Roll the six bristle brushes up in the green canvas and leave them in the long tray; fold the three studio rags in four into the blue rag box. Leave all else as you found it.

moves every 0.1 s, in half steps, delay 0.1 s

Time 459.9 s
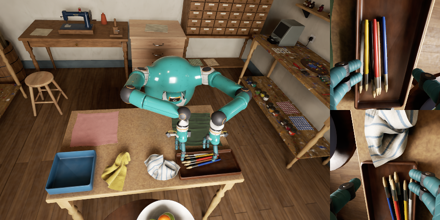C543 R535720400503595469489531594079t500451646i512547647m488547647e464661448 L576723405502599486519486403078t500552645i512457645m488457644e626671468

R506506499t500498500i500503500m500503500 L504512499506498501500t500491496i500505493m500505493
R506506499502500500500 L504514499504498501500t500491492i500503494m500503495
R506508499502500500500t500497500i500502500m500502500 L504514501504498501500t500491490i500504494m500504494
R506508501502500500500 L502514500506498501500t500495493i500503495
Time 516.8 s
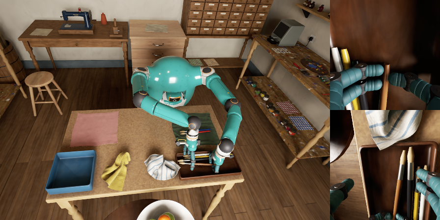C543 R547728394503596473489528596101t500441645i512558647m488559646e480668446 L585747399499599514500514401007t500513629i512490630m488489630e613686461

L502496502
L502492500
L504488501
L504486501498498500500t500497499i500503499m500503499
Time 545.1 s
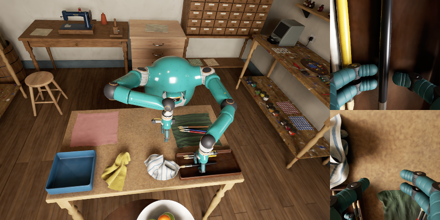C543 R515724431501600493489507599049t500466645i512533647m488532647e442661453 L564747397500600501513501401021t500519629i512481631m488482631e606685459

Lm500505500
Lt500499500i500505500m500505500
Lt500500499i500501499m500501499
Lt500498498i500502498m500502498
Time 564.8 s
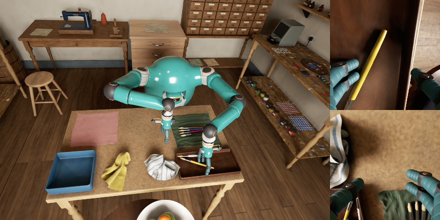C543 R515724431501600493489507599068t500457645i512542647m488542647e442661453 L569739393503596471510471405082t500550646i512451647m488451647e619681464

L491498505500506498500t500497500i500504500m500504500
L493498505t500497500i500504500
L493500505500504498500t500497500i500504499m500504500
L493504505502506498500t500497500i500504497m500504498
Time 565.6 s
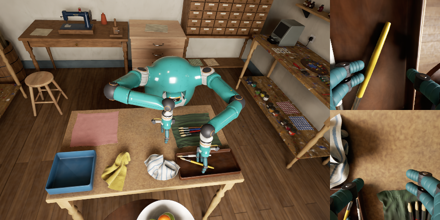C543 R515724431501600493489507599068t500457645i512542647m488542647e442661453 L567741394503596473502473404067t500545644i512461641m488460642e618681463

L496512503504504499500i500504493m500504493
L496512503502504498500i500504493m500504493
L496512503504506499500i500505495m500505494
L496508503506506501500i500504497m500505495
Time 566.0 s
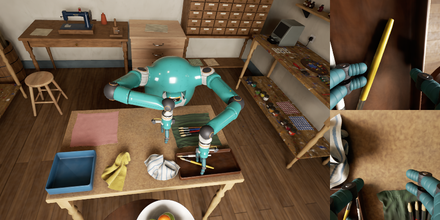C543 R515724431501600493489507599068t500457645i512542647m488542647e442661453 L566743395503597475498475403066t500549645i512467632m488466634e617682463

L498506504510504501500t500499501i500500501m500500501
L498504504512504502500t500495501i500501501m500500502
L498504504512506500500t500498501i500505500m500504500
L497506506512506500500t500498500i500504499m500504498
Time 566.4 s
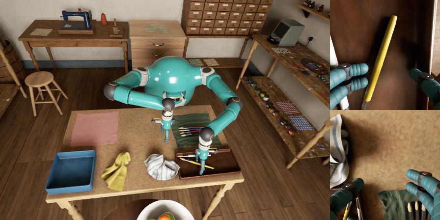C543 R515724431501600493489507599068t500457645i512542647m488542647e442661453 L565744396502599484494484401060t500546646i512469632m488468633e614683461

L499506504512504502500t500502500i500507499m500507498
L498506504510504501500t500503499i500506499m500506499
L497508506512504502500t500503500
L496512503512506502500t500509501i500504500m500505500
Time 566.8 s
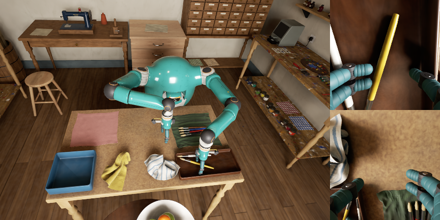C543 R515724431501600493489507599068t500457645i512542647m488542647e442661453 L565744397500600491491491401057t500550645i512476631m488475631e612684461

L496516501512506500500t500510501i500501499m500501499
L496520501512506500500t500505502i500501499m500501499
L498526502514506502500i500501499
Lm500501499
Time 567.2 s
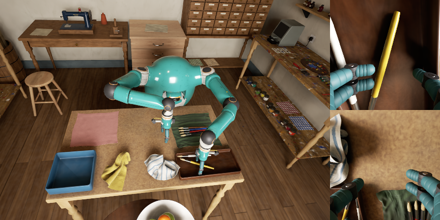C543 R515724432501600493489507599068t500457645i512542647m488542647e442661453 L564744397500600495488495401060t500554646i512478630m488477630e610684460

hold
hold
hold
hold
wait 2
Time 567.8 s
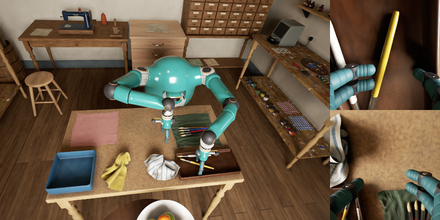C543 R515724432501600493489507599068t500457645i512542647m488542647e442661453 L564744397499600495488495401059t500554646i512479630m488478629e610684460

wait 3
L498518502512506500500
L498508504512510498500t500497501i500502499m500502499
L498498504510512499500t500494501i500503498m500503499
R500500498 L499492504508512499500t500493501i500503499
L500492502
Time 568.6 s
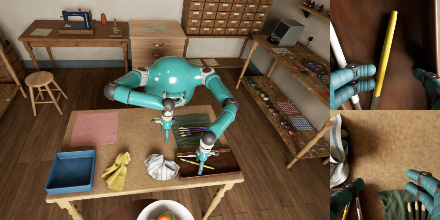C543 R515724431501600493489507599068t500457645i512542647m488542647e442661453 L564743398500600498483498401057t500554646i512480629m488479629e609684460

L500494502
hold
Lt500514498i500498502m500500502
Lt500510498
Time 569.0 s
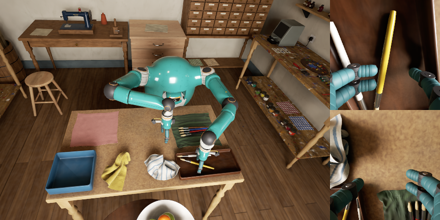C543 R515724431501600493489507599068t500457645i512542647m488542647e442661453 L564742398500600500480500402050t500548647i512482629m488481629e607683459

hold
Lm500500501
hold
Lt500504501
Lt500506502i500503499m500503499
Lt500499503i500505498m500505498
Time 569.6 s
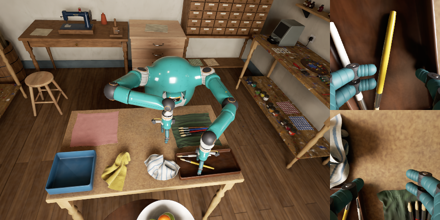C543 R515724431501600493489507599068t500457645i512542647m488542647e442661453 L564742398500600500480500402063t500560646i512480630m488480631e607683459

Lt500493503i500506498m500506497
hold
hold
Lt500507497i500495502m500495502
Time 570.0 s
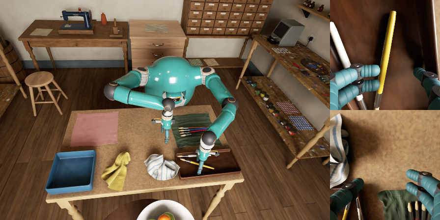C543 R515724431501600493489507599068t500457645i512542647m488542647e442661453 L564742398500600500480500402052t500555649i512486628m488486628e607683459

Lt500505497
Lt500503497
Lm500497501
hold
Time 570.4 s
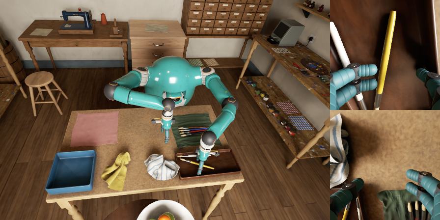C543 R515724431501600493489507599068t500457645i512542647m488542647e442661453 L564742398500600500480500402063t500560646i512480630m488480630e607683459

Lt500502500
Lt500506501i500502499m500502499
Lt500500503i500505498m500505498
Lt500494503i500506497m500506497
Li500505498m500505498
hold
Lt500497500i500501500m500501500
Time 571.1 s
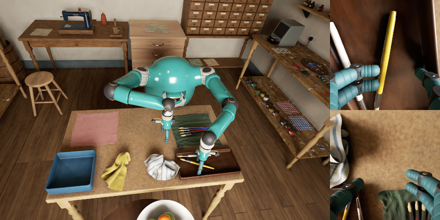C543 R515724431501600493489507599068t500457645i512542647m488542647e442661453 L564742398500600500480500402055t500557649i512485628m488485628e607683459

Lt500498500
Lt500511497i500494503m500494503
Lt500505497
hold
Lm500497501
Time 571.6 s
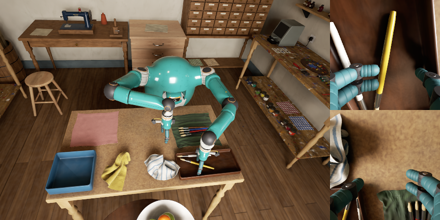C543 R515724431501600493489507599068t500457645i512542647m488542647e442661453 L564742398500600500480500402061t500561647i512483630m488483630e607683459

hold
Li500499500
Lt500507501i500501499m500501499
Lt500502502i500503498m500504498
Lt500495503i500506497m500506497
Lt500507499i500497501m500497501
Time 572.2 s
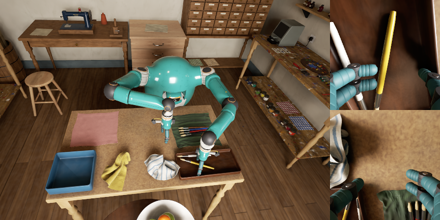C543 R515724431501600493489507599068t500457645i512542647m488542647e442661453 L564742398500600500480500402062t500562648i512483629m488483629e607683459

L500496500500502500500t500501498
L500490502500504500500t500500497i500492502m500492502
L499486504500504500500
L499486506500504500500t500496499
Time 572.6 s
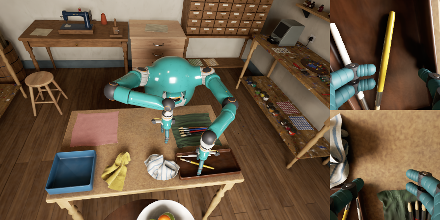C543 R515724431501600493489507599068t500457645i512542647m488542647e442661453 L564741398500600500478500402067t500562646i512478631m488478631e608683459

L499490504500504500500
Lt500497500
hold
hold
Lt500498500
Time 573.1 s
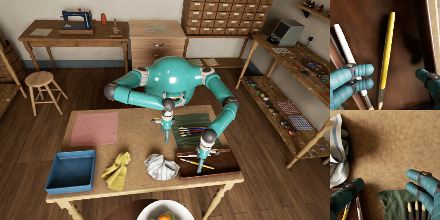C543 R515724431501600493489507599068t500457645i512542647m488542647e442661453 L564739399500600500476500403063t500556645i512476631m488476631e608682460

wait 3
Lt500506501i500502499m500502499
Lt500497503i500506498m500506498
Lt500504500i500499500m500499500
Lt500498499i500498501m500498501
Li500497501m500497501
hold
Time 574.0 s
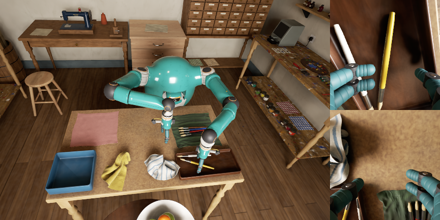C543 R515724431501600493489507599068t500457645i512542647m488542647e442661453 L564739399500600500476500403064t500559646i512477630m488477630e608682460

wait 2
Lt500502502i500504498m500504498
Lt500490503i500509496m500509496
Lt500478503i500513494m500513494
Li500510496m500510496
Lt500517497i500492503m500493503
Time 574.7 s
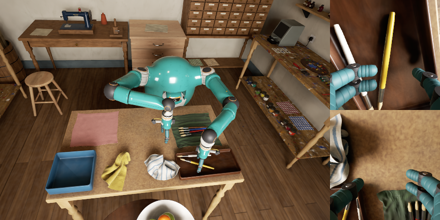C543 R515724431501600493489507599068t500457645i512542647m488542647e442661453 L564739399500600500476500403049t500549648i512484627m488483627e608682460

Lt500517497i500489505m500489505
Lt500515497
Lt500503498
hold
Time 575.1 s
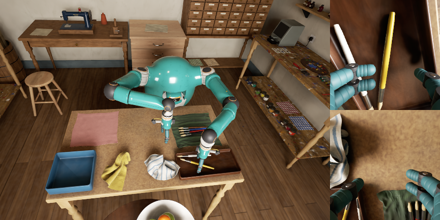C543 R515724431501600493489507599068t500457645i512542647m488542647e442661453 L564739399500600500476500403063t500557646i512478630m488478630e608682460

hold
Lt500503501i500501499m500502499
Lt500496503i500507497m500507497
Lt500483503i500511495m500511495
Lt500478502i500512495m500511495
L500496500t500512497i500485504m500485504
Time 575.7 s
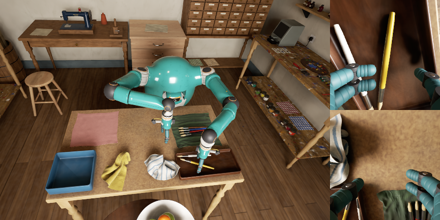C543 R515724431501600493489507599068t500457645i512542647m488542647e442661453 L564739399500600500476500403049t500550649i512484627m488484627e608682460

L500486500t500512497
L500480500t500504497i500473516m500473516
L500486500t500503498i500472515m500472515
Li500473513m500473513
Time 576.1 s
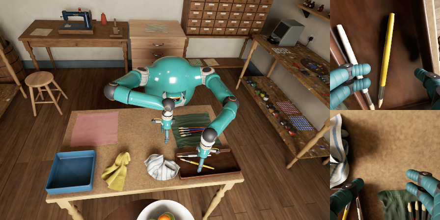C543 R515724431501600493489507599068t500457645i512542647m488542647e442661453 L564736399500600500476500403073t500554646i512464638m488464638e608680460

hold
hold
Lt500502500
hold
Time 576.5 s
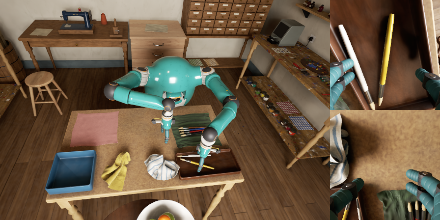C543 R515724431501600493489507599068t500457645i512542647m488542647e442661453 L564736399500600500476500403100t500559646i512442647m488442647e608680460

Lt500501500
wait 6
Lt500495500i500504500m500504500
Lt500488500i500511500m500511500
Lm500511500
Lt500492500i500511500m500511500
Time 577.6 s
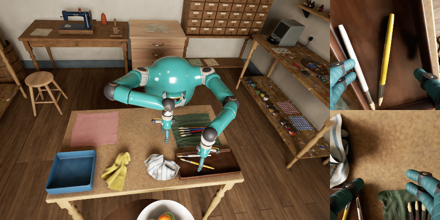C543 R515724431501600493489507599068t500457645i512542647m488542647e442661453 L564736399500600500476500403089t500553646i512447647m488447647e608680460

Lt500495500i500511494m500511494
Li500510492m500510492
Lt500495497i500506494m500506494
Lt500493493i500502496m500502496
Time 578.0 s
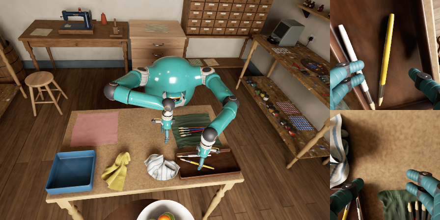C543 R515724431501600493489507599068t500457645i512542647m488542647e442661453 L564736399500600500476500403069t500547646i512461641m488461641e608680460

Lt500498499i500502499m500502499
Lt500491501i500508497m500508497
Lt500498496i500500499m500500499
Lt500494498i500502500m500502500
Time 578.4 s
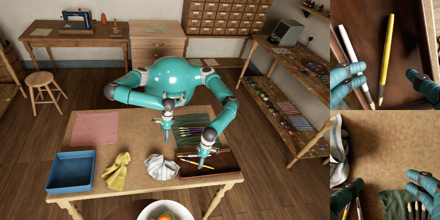C543 R515724431501600493489507599068t500457645i512542647m488542647e442661453 L564736399500600500476500403055t500538643i512466638m488466638e608680460

Lt500502496i500496501m500496501
Lt500502497
hold
hold
